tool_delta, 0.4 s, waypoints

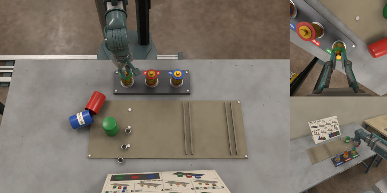R -102 1067 607, 4 100 -2, -76 2 -65, 15. Base. Camera 1167, -2 91 42, 100 2 0

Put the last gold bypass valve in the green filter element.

R500503502500500502496
